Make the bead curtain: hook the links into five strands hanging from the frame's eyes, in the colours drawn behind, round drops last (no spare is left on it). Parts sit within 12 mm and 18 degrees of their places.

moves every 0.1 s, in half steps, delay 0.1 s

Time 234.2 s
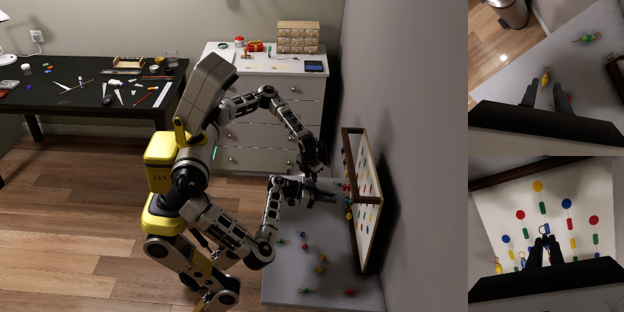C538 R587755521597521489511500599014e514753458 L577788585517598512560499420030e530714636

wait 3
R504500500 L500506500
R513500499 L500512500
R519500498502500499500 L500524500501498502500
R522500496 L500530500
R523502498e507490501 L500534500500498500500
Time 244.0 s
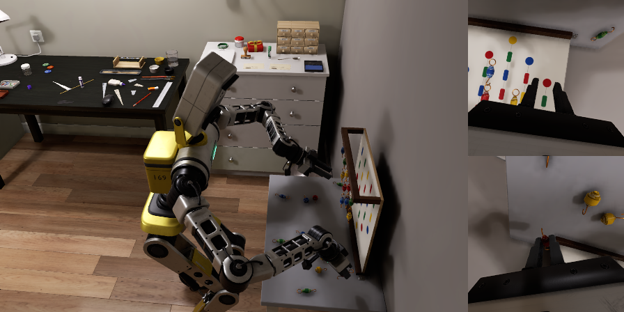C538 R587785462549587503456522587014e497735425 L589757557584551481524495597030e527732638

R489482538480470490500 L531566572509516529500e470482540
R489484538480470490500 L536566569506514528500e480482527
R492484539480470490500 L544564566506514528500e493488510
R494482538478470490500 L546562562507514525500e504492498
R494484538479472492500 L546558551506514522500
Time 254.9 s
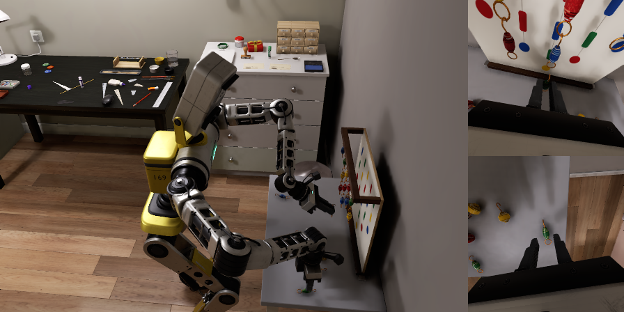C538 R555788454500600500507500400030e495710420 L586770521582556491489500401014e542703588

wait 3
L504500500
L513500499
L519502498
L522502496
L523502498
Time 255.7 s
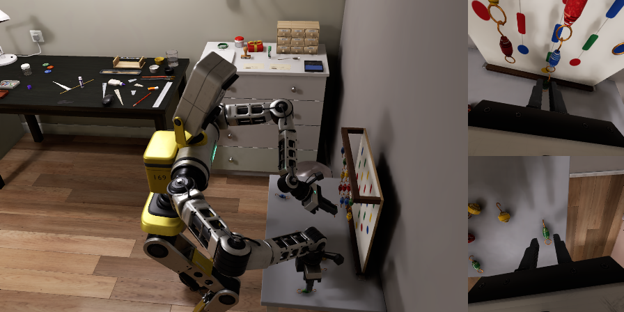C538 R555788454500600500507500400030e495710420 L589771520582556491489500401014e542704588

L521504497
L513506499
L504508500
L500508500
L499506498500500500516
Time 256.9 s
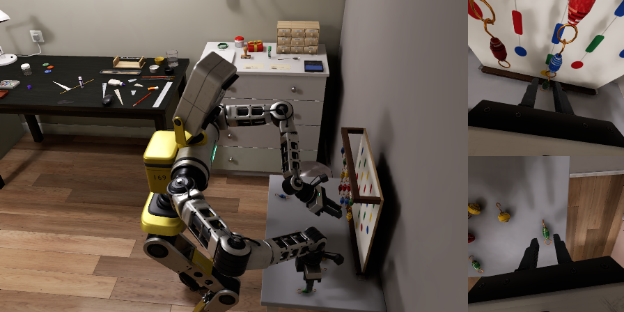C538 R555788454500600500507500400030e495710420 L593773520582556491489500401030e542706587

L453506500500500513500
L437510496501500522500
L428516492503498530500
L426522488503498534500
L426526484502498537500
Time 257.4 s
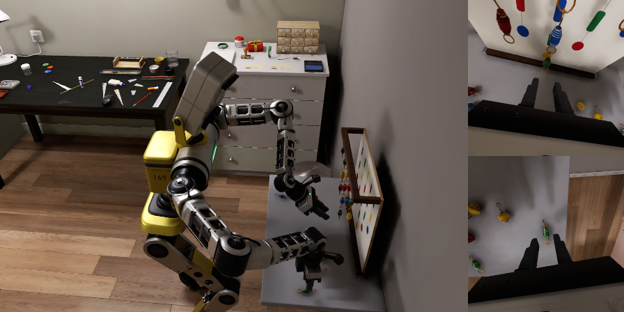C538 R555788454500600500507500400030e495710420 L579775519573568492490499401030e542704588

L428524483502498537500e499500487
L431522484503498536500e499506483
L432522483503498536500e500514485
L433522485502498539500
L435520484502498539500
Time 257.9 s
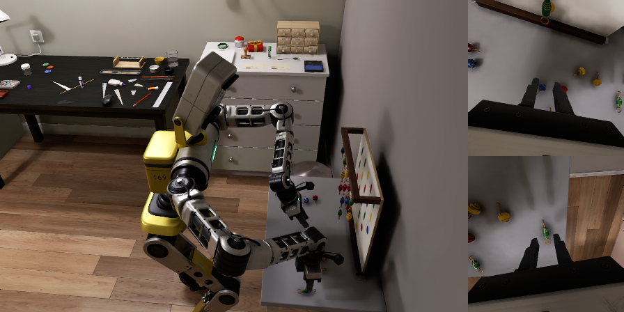C538 R555788454500600500507500400030e495710420 L560781515546589495492498400030e542706585

L437520483503498536500
L441520483503498536500
L448518482503498534500
L456514485503498530500
L466510489504498522500
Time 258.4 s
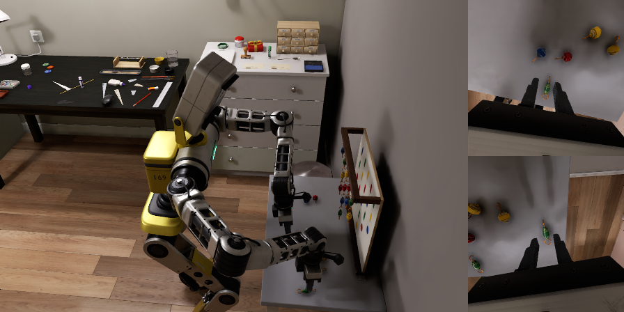C538 R555788454500600500507500400030e495710420 L543786510513599498495499400030e542713581

L479508492502498514500
L489504496500500509500
L495502498500500504500
hold
hold
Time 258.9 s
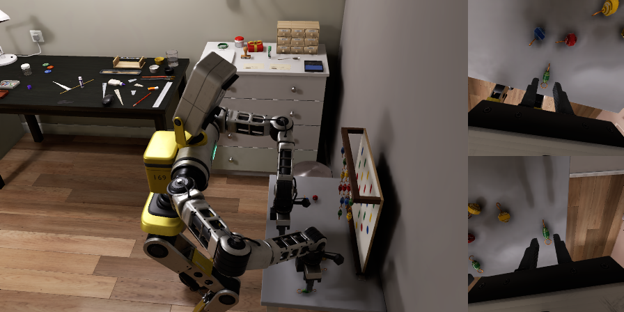C538 R555788454500600500507500400030e495710420 L538788508500600500496500400030e541717579

hold
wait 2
R500508500 L500510500
R500520500 L500520500
R500532500 L500532500
R499540498500502500500 L500540500
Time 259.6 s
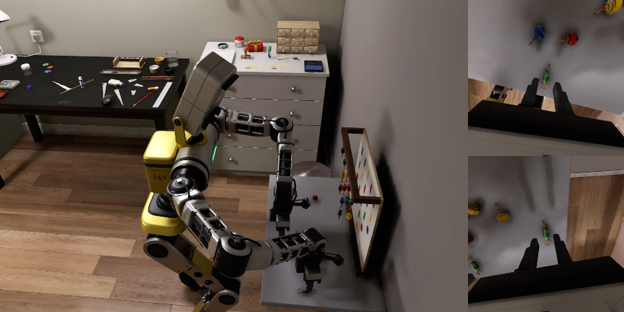C538 R555790454500600500507500400030e496711421 L538790508500600500496500400030e541718578

R500536500 L500538500e497514495
R500528500 L500528500
R500516500 L500516500
R500508500 L500508500
L500502500
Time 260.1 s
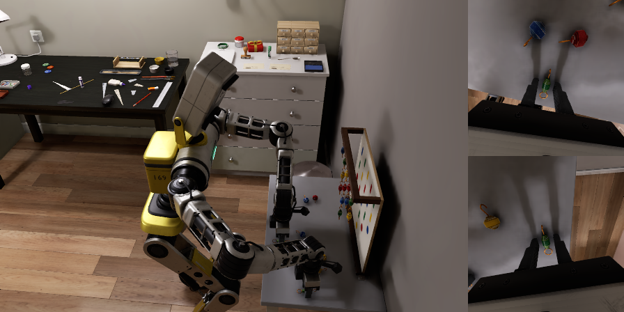C538 R555799454500600500506500400030e497714422 L538799508500600500496500400030e540722577

hold
R500500500500502500481 L500500500500500500481
hold
hold
R500500500500500500496 L500500500500500500496
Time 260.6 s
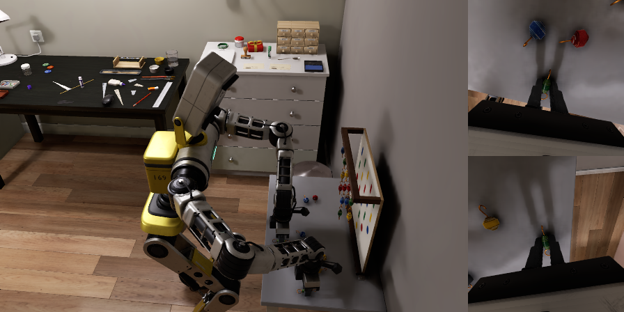C538 R555799454500600500505500400014e497714422 L538799508500600500496500400014e540722577

hold
R500500500500500500496 L500500500500500500496
R500500500500500500505 L500500500500500500505
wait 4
R500488500498500496500 L500488500500500496500
R503474501498500492500 L503474501498500492500
R504458505499502483500 L509456505497500484500
R508450512498502477500 L515446513498502477500
R514456526497502470500 L524448524499502470500
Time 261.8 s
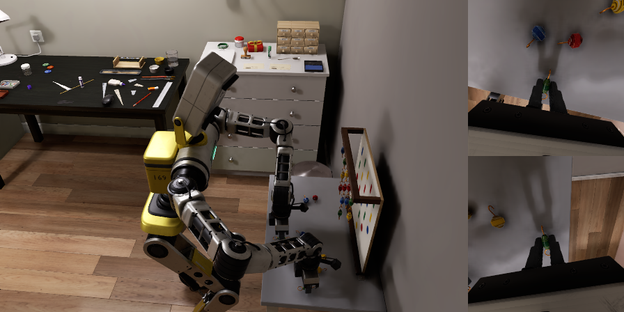C538 R555794455507600499504499400014e494712420 L539794509507600499496499400014e541718578

R519468537497504466500 L534456535497500466500
R522472543497504464500e494492496 L541460541497500464500
R523472545498504461500e500492500 L544460542497502464500
R523472545498504461500 L544460542497502464500
R525472544498504463500 L544458542498502463500
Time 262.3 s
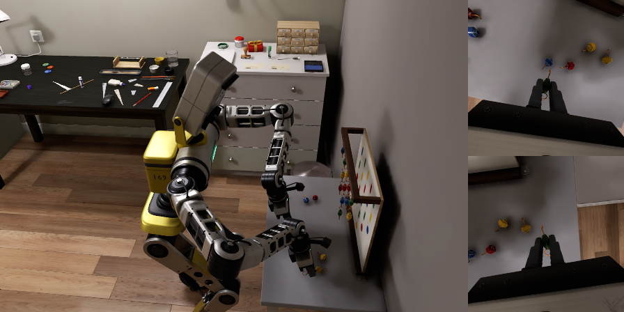C538 R560784464538592496500496400014e491710418 L548781518537593496494498400014e542706587

R526472543498502463500 L545458541498500461500
R526472543498502463500 L544458539496500462500
R528470542498504463500 L544458539497502464500
R526468543498502463500 L547456540498502463500e493468528
R526468543498502463500 L547454540498500463500
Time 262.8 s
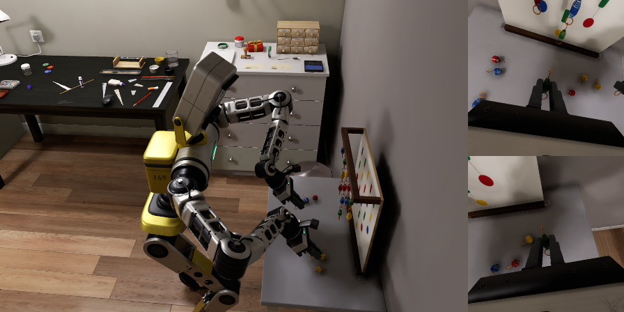C538 R567776476567574493495495400014e496713421 L560769529567574492491497400014e541697596

R528468542499502461500 L547454540498500463500
R529468544499502461500 L547456540498500463500
R528468542498502463500 L547454540497500464500
R528468542498502463500 L545454541497500464500
R528468542500502462500 L548454542498500461500
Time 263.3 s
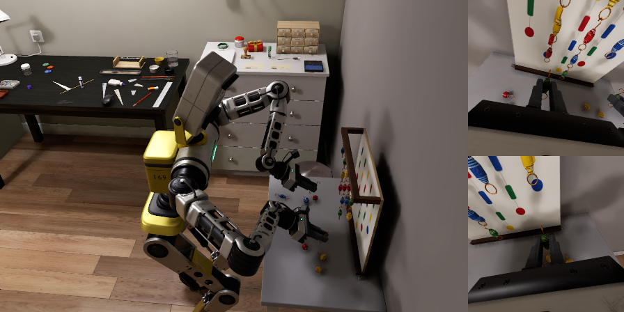C538 R575767488588546491492496400014e505719428 L573757540588547490490498401014e539692604

R528466542500502462500 L549454539498500461500e496512539
R530466541498500463500 L549454539498502463500e496532553
R529470539499500465500 L546458538497500466500e496542562
R525472535499500470500 L542460533497500470500e493542556
R519480527498500477500 L531470525500500476500e494532536
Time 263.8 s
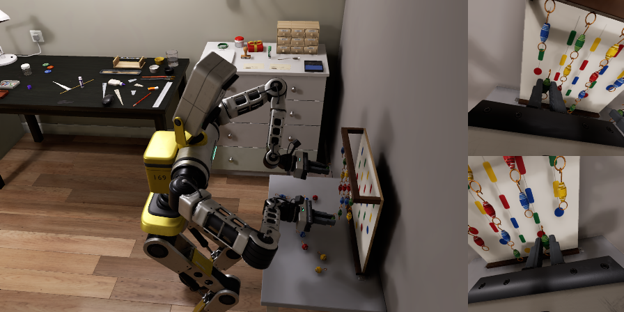C538 R583759499598514489490499401014e515725439 L586745551598514489489499401014e538696616

R513486518499500483500 L521480517501500482500e496520524
R507492510500500491500 L512490508e497516517
L506494504498500496500e498514510
R501498502 Le499508507
R501500502500500500500 L500500500
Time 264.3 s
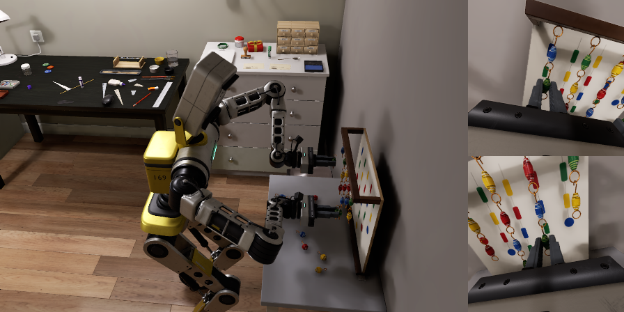C538 R586755503599500489489500401014e518728444 L591740555599501489489500401014e536702623

hold
L500498500
hold
hold
hold
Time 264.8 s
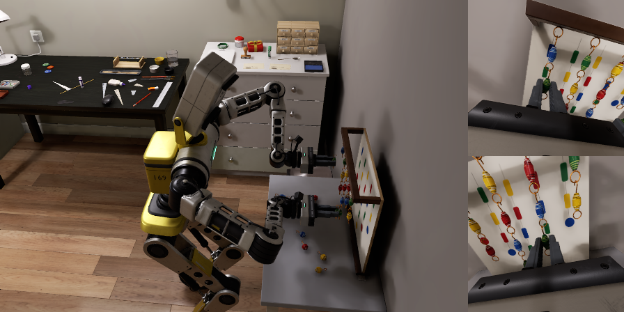C538 R586755504599500489489500401014e518728444 L591739555599501489489500401014e536703623

R506500499 L506500499
R514500498 L513500499
R521500497 L521500497
R522500496 L525500497
R522500496 L523502498
R521502497e505494506 L519504498501500497500
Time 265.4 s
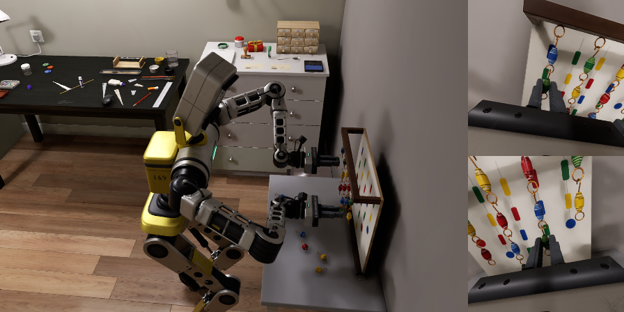C538 R590755503599500489489500401014e518727444 L595739554599501489489500401014e537703623

R513506499e505494506 L510508498
R503510501 L504510500500500500500
R498508501 L500508500
R500506500499500498516 L500506500500500500516
hold
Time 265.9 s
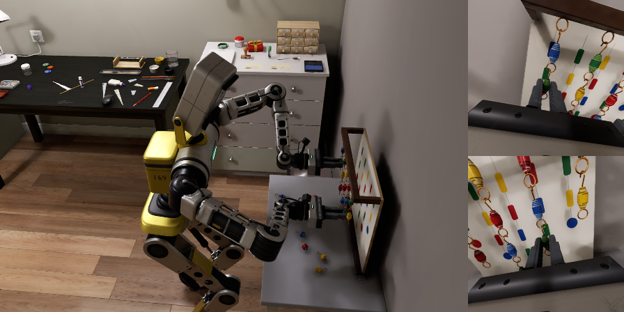C538 R592757503599500489489500401014e519727445 L598741554599500489489500401014e537704622

hold
hold
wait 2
R487500501503500503500 L487500501499500503500
R474502501504502505500 L475502503496500506500
R463508502510504511500 L466506507492498510500
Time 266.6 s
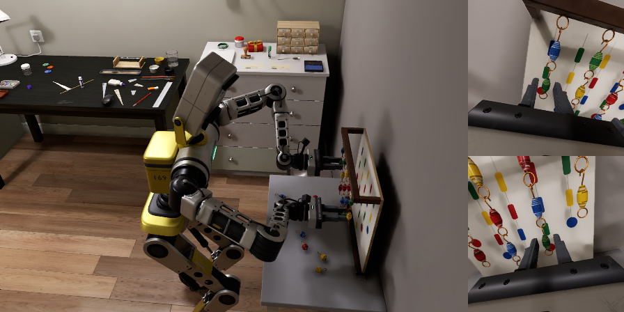C538 R592757503599500489489501401030e519727445 L597742554599501489489500401030e537704622

R459514501515504517500 L464516508488494517500
R464520499520506524500 L471524509482492524500
R472524497522510527507 L479530507480492529500e496500511
R475526498522510527500 L485534509480490529500
R477528498522512527500 L485532509480488529500
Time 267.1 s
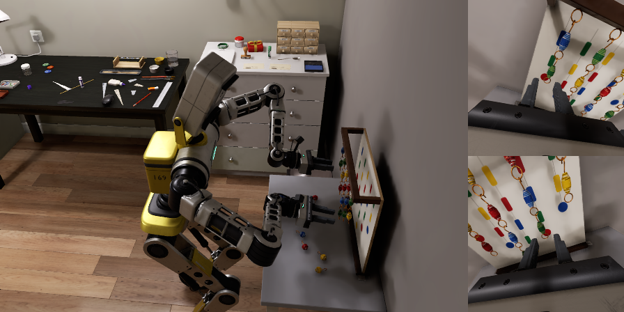C538 R582761503597520486483512402037e517729443 L589746556598517493495485401030e536705625

R479528497522512529500 L485532509480488529500
R479526499522514529500 L486532509480486527500
R477526498522516527500 L486532509480484527500
R477526498521516526500 L487532510482484528500
R479524499521516526500 L487530510482484528500
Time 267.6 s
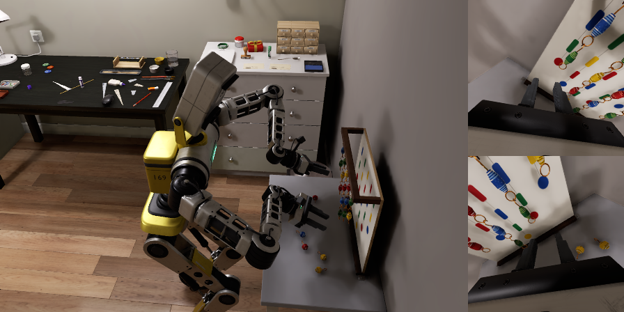C538 R576768502586548481466526410037e516732442 L585755559591542499514468406030e535708627

R481524498520518528500 L486532509482482528500
R481524498518518529500 L487532506483480525500
R479524497517520527500e502504504 L488530508485480525500
R479524497516520526500e503504505 L486530509486478526500
R479524499516522526500 L486530509486478526500
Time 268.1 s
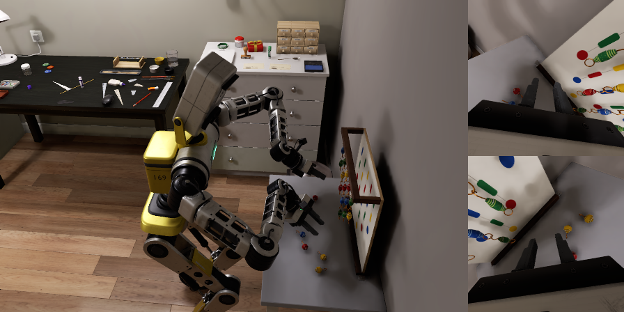C538 R570775502567571479444529422037e516734443 L581764561577564505539460417030e535712628

R481524498514522526500 L488530508486478526500
R481522498514522526500 L486530509488476526500
R481522498513524527500 L486530509489476525500
R481522498511524528500 L488528508489474525500
R483522497510524526500 L488528508489474525500
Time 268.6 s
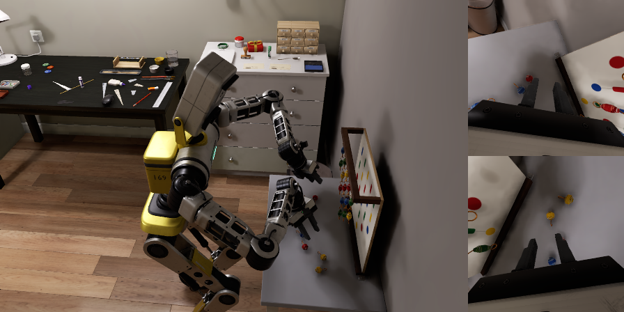C538 R565781501542588478423522440037e516737445 L578772563557581511565464433030e535715627

R483520497510524526500 L488528508491474524500e503508492
R486520498507524525500 L488528508493474523500e504508489
R488516499506522523500 L488528508495472522500e504512489
R491514500504516518500 L488530508496472524500e505516487
R495508498503510512500 L492526506496472524500e505514487
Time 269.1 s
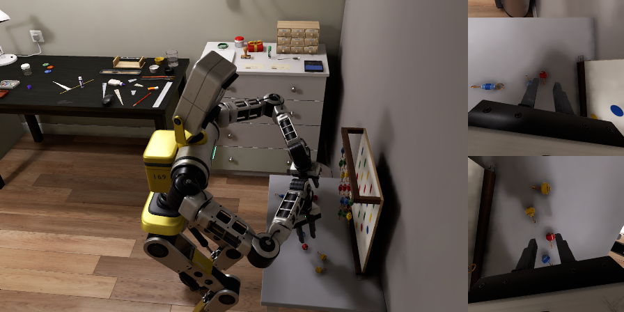C538 R561787500515597480408505460037e517739449 L574780566534593516586476455030e536718625

R497506499503506505500 L492526506498472523500
L494524507499472522500
L503522505500474520500
R500500500501500502500 L512520503500478515500
L524512500500486509500
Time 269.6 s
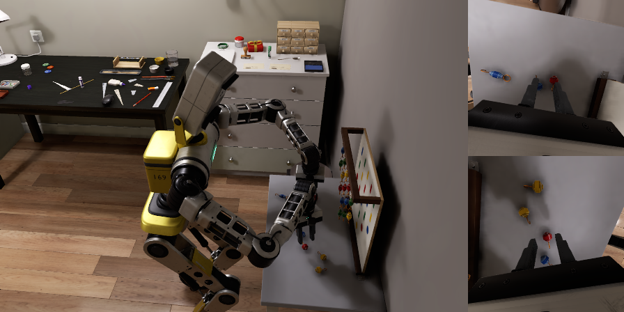C538 R560788500508598481406501466037e517740450 L573787567508598520598496480030e538722621

L532504498
L525500497500500500500
L513500499
L506498499
hold
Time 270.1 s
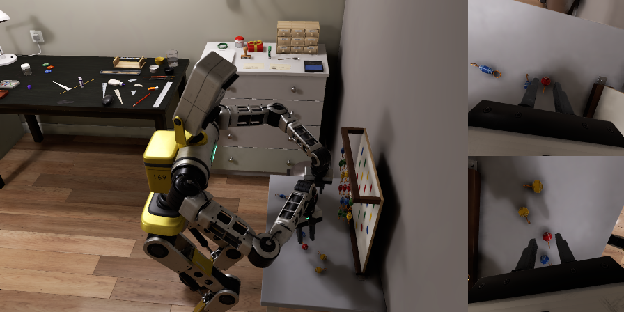C538 R560788500507598481406500466037e517740450 L579788567503598521599500486030e539724616

hold
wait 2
R499508498 L500510500
R499518498 L500520500
R500532500498502501500 L500532500
R500540500 L500540500
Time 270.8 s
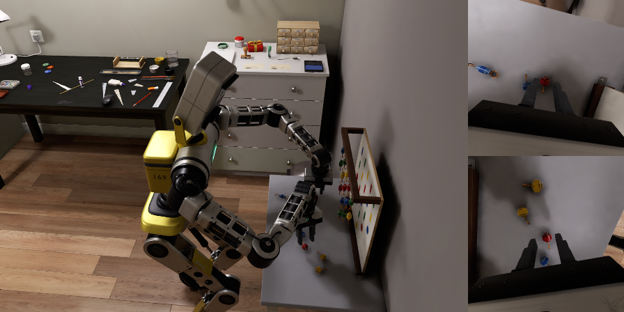C538 R560790500507598481406500466037e517741450 L579790567503598521599500486030e539725615

R498538501 L500538500
R500528500 L500528500
R500516500 L500514500
R500508500 L499508498
hold
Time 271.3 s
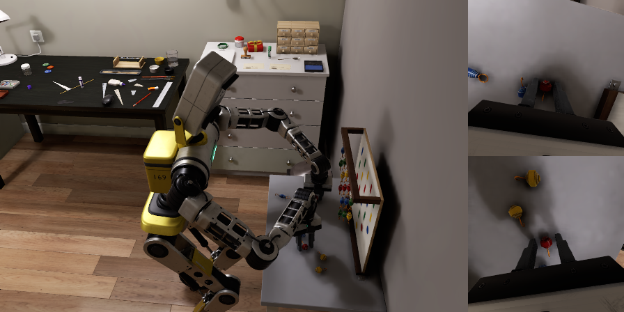C538 R560798500507598480406500466037e516744451 L579798567503598521599500486030e539729614

hold
R500500500500502500481 L501500502500498500488
hold
hold
R500500500500500500495 L500500500500500500495
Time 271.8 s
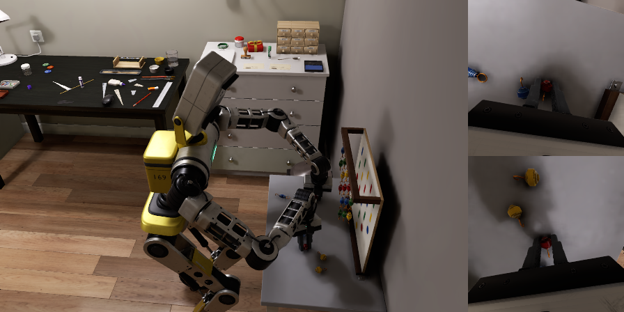C538 R560799500507598480406500467021e516744451 L579799567503598521599500487021e539729614

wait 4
R500486500500502496500 L500488500499498498500
R502472499501506493500 L500474500499496494500
R503460501501512488500 L502460499499490487500e499476518
R503456501501520484500 L503454497496484482500e498472523
R507466501503524479500 L503460497494480478500
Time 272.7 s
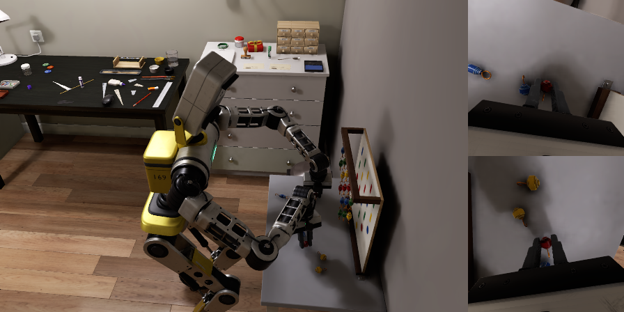C538 R560793500511597480404505472021e516743450 L579794567507598520599495491021e539726616

R509482500504526476500 L502472495494478477500
R510492502506528475500 L502482495491478476500
R510492502508528474500 L502482495490478474500
R510492502508526474500 L504482494488478475500
R512492501508526474500 L505482491488478475500
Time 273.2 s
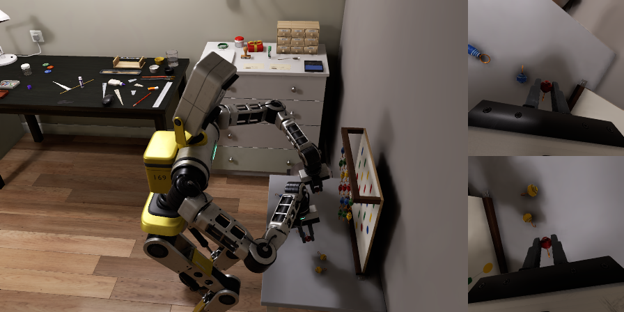C538 R562788500527594480404527497021e514744448 L580786566526595516595472512021e537723622

R512492503510526473500 L504482494486478475500
R512492503511526475500 L504480494486478474500
R512490501512526474500 L506480495486478474500
R512490501512524474500 L506480493485478476500
R512490503514524474500 L506480493483480477500
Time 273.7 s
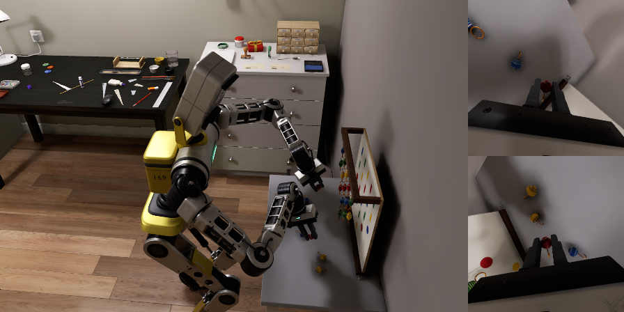C538 R566785501545587480416549524021e512747447 L581780564545588512581454536021e535724626

R514488502517524475500 L508480494482482475500
R514490502517522475500 L508480494480482476500e495502509
R516490501517522475500e492510497 L507480492478482477500
R514490502518522476500 L507480492478482477500
R514488502520520476500 L508480494478482477500
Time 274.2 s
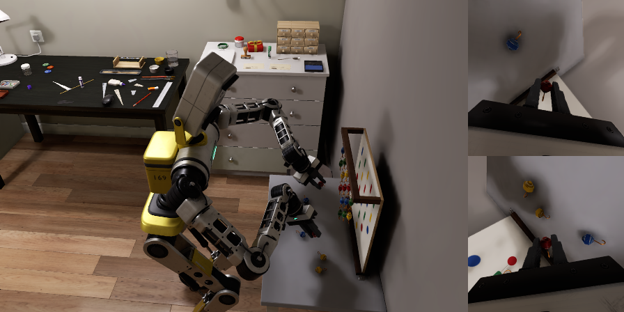C538 R569782501560577481437561549021e509751446 L583775562562578506561446558021e534725628

R514490502521520475500 L508480494478484477500
R513490500521520475500 L507478492476486478500
R514488502521518475500 L507478492475486479500
R514488502521516475500 L507478492475486479500
R514488502524516476500 L508478494475488479500
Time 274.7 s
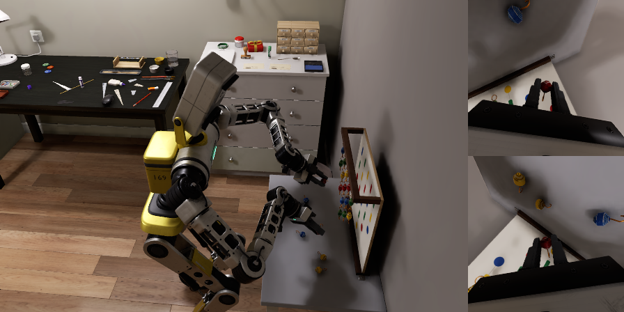C538 R573779502574565482463561570021e505755446 L585769560577564501540451577021e532729630

R516488501524516476500 L508478494474488477500
R516490501524514476500 L507478492472490478500
R516490501526514475500 L509478491471492480500
R516488501526512475500 L510478493471492480500e495510503
R514488502527510477500 L510478493471492480500
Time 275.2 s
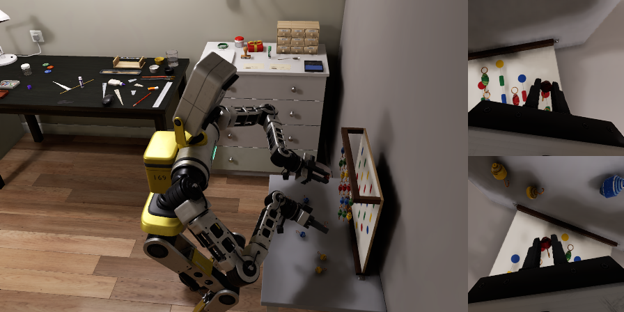C538 R577776502585551484487548587021e501760446 L588763558588547495523467592021e530734632

R516488501528510476500e487512500 L511476490471494480500
R518486501528510476500e487510501 L510478493471494480500
R517488503529508478500 L510480493472496482500
R517488503529508478500 L510482493475498485500
R516490501527506478500 L509486496482498489500
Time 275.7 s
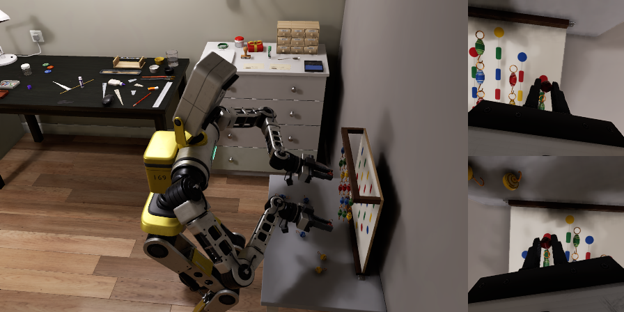C538 R582773503593534487504524597021e497764447 L590757556595528491513490599021e528738632

R516490501524504480500 L505490497488498492500
R513492500519502484500 L503494497493500494500
R509494500515502489500 L501498497497500497500
R504496500508502494500 L500500500
hold
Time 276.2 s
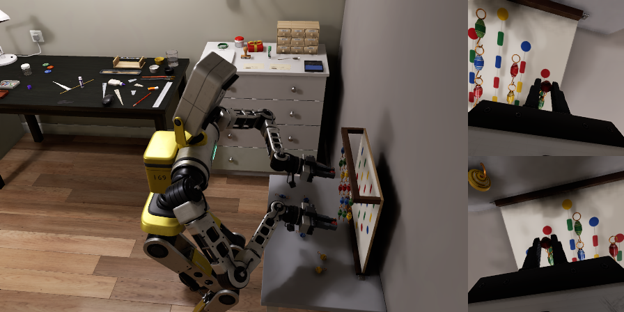C538 R586770503597521490510502599021e494768449 L592755555597521489511500599021e527740632

hold
R500500500500500500500
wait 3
R506500499
R513500499
R521500497
R525500497
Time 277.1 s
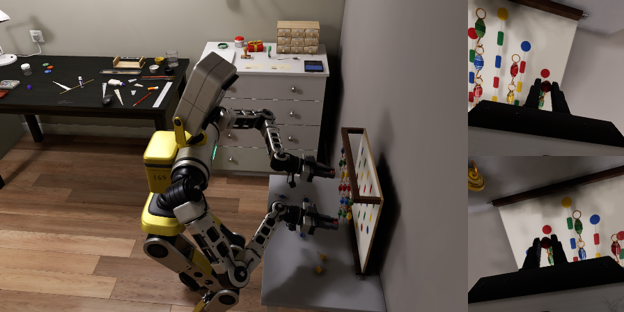C538 R587770503597521489511500599021e494768449 L592754555597521489511500599021e527740632

R523502498e514490502
R520504500498500501500
R511508499
R504510500
R500510500
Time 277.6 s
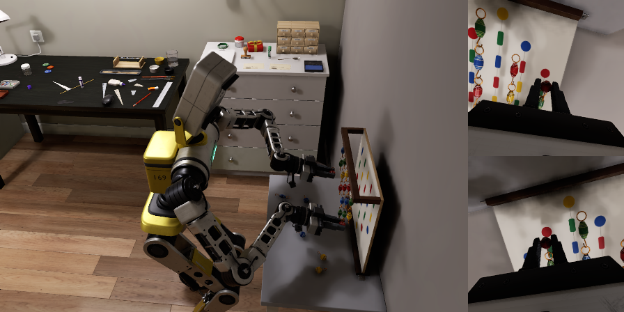C538 R593771503597521489511501599021e497766450 L592754555597521489511500599021e527740632

R500506500500500500516
hold
hold
hold
hold
hold
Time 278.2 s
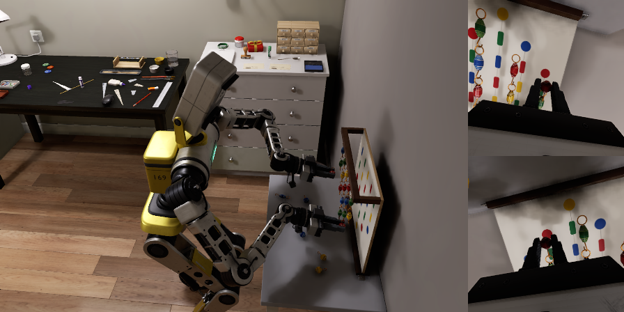C538 R593772503597521489511501599021e497767451 L592755555597521489511500599021e527740632

hold
hold
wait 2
R487500501501500502500
R474500501503502503500
R464504499507506510500
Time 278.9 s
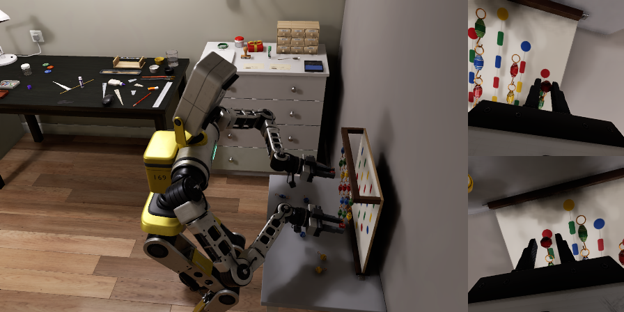C538 R591772503597522489511501599037e496767450 L592755555597521489511500599021e527740632

R459510497509510515500
R464514493514512520500
R470516487518516525500
R475516485519518527500e505504511
R476516487516518526500e508502512
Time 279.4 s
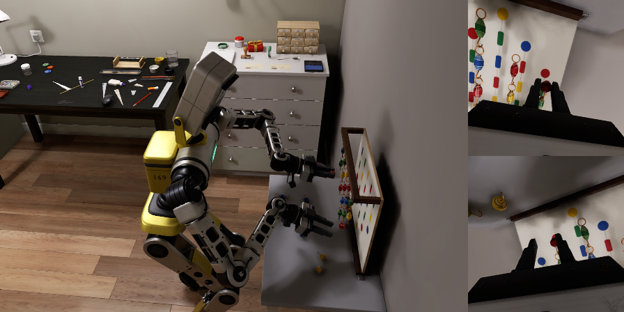C538 R582775501590540483523491597037e493770451 L592755555597521489511500599021e527740632

R478516486516520526500
R478516486516522526500
R480516485515522524500
R481516487514522525500
R480516485514522525500
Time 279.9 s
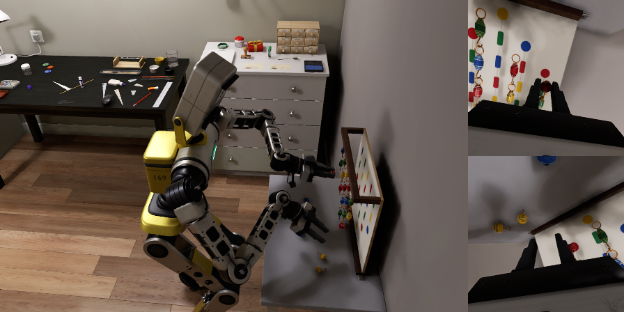C538 R576780497574563475544485589037e495771456 L592754555597521489511500599021e527740632

R482514484514524525500
R482514484511524524500
R484514485511524524500
R484514485511526524500
R485512487510526522500
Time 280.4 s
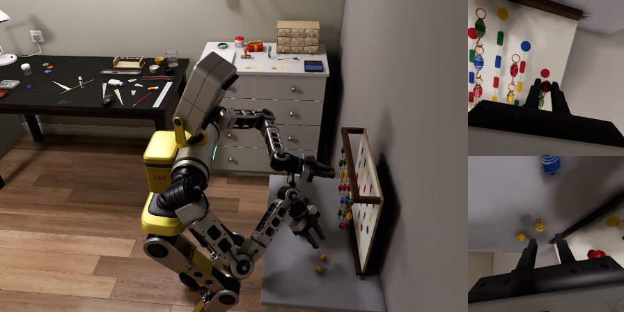C538 R571784493551581469565488575037e498772462 L592754555597521489511500599021e527740632

R488510488507522519500e516494515
R497506499506514513500e530470484
R499506498505514511500e555420428
R499510483503518516500e556408426
R506512475504522518500e537442470
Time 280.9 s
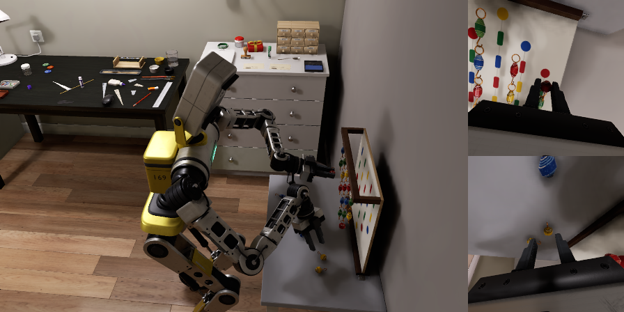C538 R569786491532589466579495561037e506764459 L592754555597521489511500599021e527740632

R520506486503514512500e521476503
R531502495503506505500e517486512
R527500496
R514500498
R504500500
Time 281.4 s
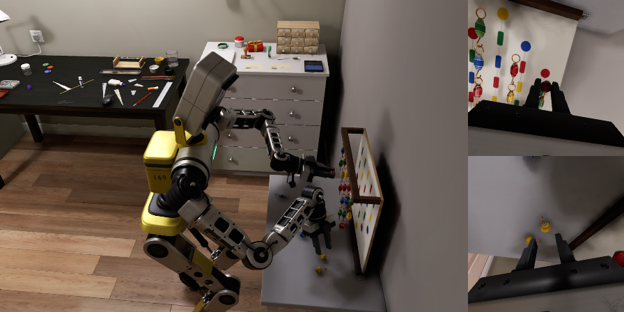C538 R574787488522592466585500553037e513755457 L592754555597521489511500599021e527740632

R502500499
hold
hold
R500500500
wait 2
R500506500 L506500499
R500512500 L513500499
R500524500498498501500 L519500498
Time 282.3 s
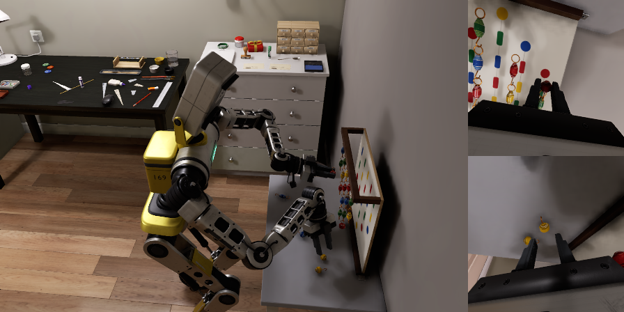C538 R575788488522591466584499554037e513755457 L593755555597521489511500599021e527740632

R500532500 L523500498498500501500
R502534499 L523502498
R502530499 L521504497
R500524500 L513508499
R500516500 L504510498
